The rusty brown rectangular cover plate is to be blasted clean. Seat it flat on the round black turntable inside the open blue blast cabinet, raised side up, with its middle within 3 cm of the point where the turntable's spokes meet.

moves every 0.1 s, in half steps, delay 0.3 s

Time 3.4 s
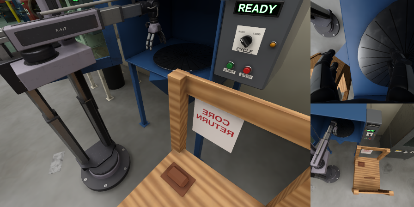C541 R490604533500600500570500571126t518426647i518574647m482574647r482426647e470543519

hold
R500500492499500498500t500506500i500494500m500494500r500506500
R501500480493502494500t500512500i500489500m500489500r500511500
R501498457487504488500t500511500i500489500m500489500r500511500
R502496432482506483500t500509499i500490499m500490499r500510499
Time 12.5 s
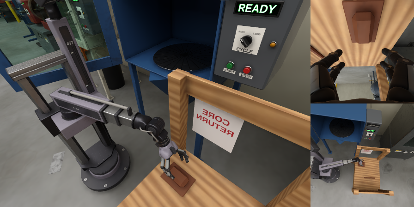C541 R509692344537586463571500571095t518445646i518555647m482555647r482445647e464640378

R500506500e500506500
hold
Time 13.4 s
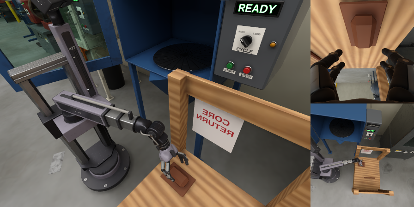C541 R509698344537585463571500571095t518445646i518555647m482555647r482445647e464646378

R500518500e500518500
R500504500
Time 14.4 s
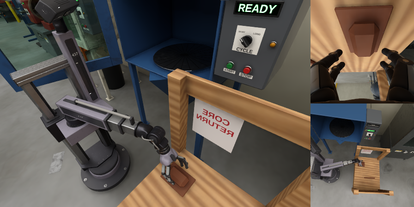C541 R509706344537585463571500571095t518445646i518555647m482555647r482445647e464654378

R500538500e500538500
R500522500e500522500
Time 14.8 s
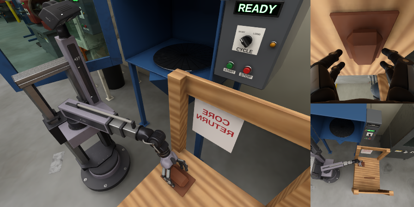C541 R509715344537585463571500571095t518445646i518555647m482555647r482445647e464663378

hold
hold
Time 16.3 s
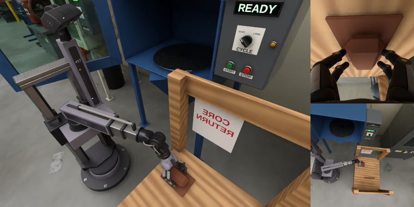C541 R509716344537585463571500571077t518455646i518548647m482548647r482459647e464664378

Rt500505500r500505500
Rt500505500r500505500
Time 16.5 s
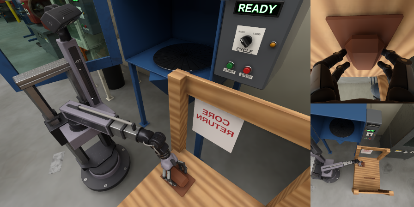C541 R509716344537585463571500571075t518457646i518548647m482548647r482461647e464664378

Rt500505500r500499500
Rt500505500r500499500
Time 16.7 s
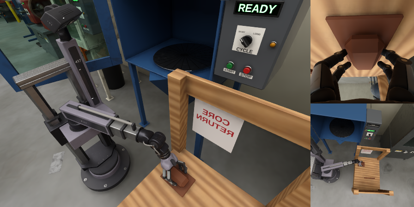C541 R509716344537585463571500571071t518461646i518548647m482548647r482463647e464664378

Rt500500501i500499500m500499500r500501500
Rt500513497i500479498m500478498r500521495
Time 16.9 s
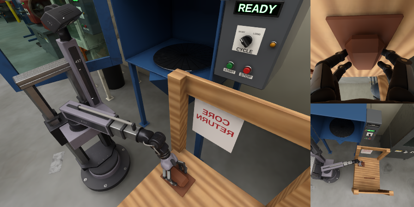C541 R509716344537585463571500571068t518464647i518548647m482548647r482463647e464664378

Rt500526492i500460492m500460492r500538487
Rt500534487i500449485m500449485r500547479
hold
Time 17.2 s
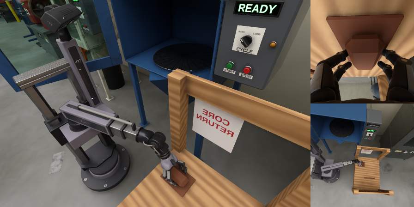C541 R509716344537585463571500571068t518464647i518548647m482548647r482464647e464664378

hold
Rr500546480
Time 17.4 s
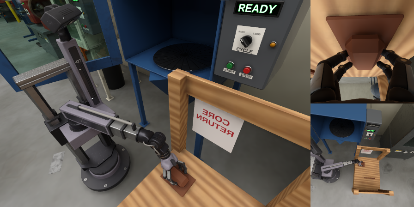C541 R509716344537585464571500571063t518466646i518545646m482545646r482466646e464664378

R500496500
R500488500e499490502
R499480502e499482502
R498472501e499474502
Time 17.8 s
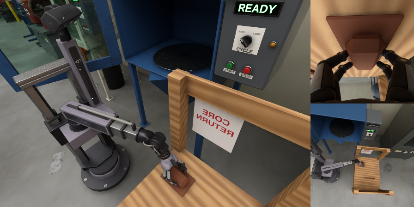C541 R509716344537586464571500571063t519466646i518546646m482546646r482466646e464664377

R498466501e498468501
R498452501e495460505
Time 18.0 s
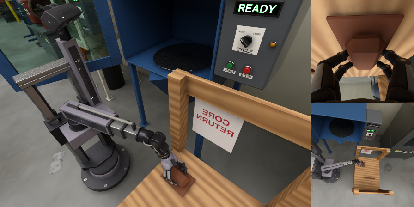C541 R509714344537585463571500571063t519466646i518546646m482546646r482466646e464662378

R498446501e495456505
R498442501e495454505
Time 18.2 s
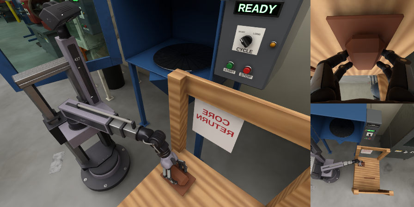C541 R509711344537585463571500571063t519466646i518546646m482546646r482466646e464658378

R499440502e492456506
R499438502e494456507
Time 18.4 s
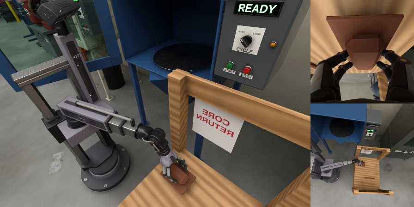C541 R509706344537585463571500571063t519466646i518546646m482546646r482466646e463653378

R498438501e495456503
R498444501e498456501
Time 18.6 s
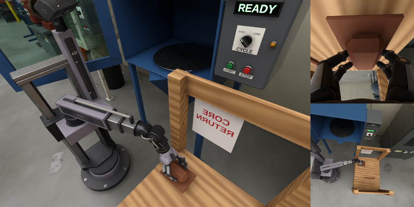C541 R509699344538584462571500571063t519466646i518546646m482546646r482466646e463648378

R498442501e498456501
R499442502e498456501
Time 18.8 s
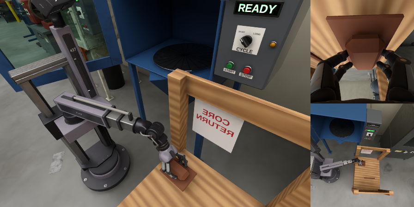C541 R509694344539584461571500571063t519466646i518546646m482546646r482466646e462643379

R498442501e498456501
R498442501e498456501
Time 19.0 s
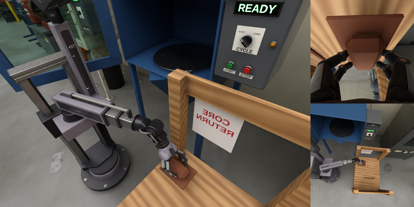C541 R509689344539584461571500571063t519466646i518546646m482546646r482466646e463638379

R498442501e498456501
R499442502e498456501
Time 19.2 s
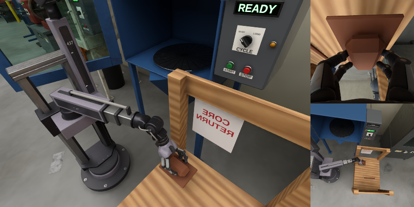C541 R509685344538584461571500571063t519466646i518546646m482546646r482466646e463634379

R500440500e498454501
R498440499e498456501
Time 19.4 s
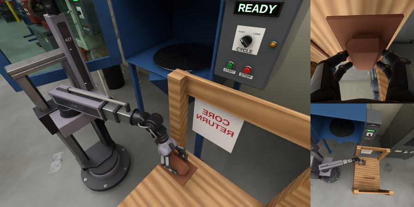C541 R509680344538584461571500571063t519466646i518546646m482546646r482466646e462629379

R498444501e498456499
R498444501e498456501
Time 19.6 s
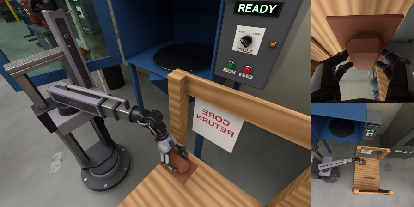C541 R509674344539584461571500571063t519466646i518546646m482546646r482466646e463624379

R498444501e498456501
R498442501e498456501
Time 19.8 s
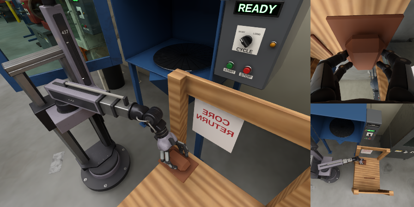C541 R509670344538584462571500571063t519466646i518546646m482546646r482466646e463618379

R499442502e498456501
R499442502e498456501
